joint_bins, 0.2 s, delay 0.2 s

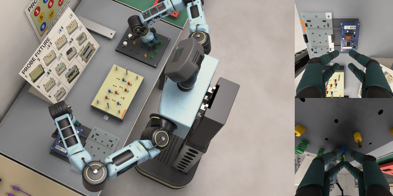R joints 73 68 -99 110 -100 98 -80, 322 -361 28, -41 -28 -87, 56 -83 -1, 5, tips 19 -11 130, 19 11 131, -19 5 130, -19 -4 130. L joints 117 63 -119 106 -80 83 38, 461 299 179, 0 0 -100, 100 -2 0, 22, tips 19 19 131, 19 -19 131, -19 -19 131, -19 19 131. Torso joints 768. Base. Camera 11 568 1672, 12 -34 -93, -91 -42 4

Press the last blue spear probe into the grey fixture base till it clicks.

129 129 129 130 129 130 128 0 128 126 130 128 129 130 128 130 131 128 126 131 128 128 128 128 128 128 128 50 128 128 128 128 128 128 128 128 128 128 128 128 128 128 128 128
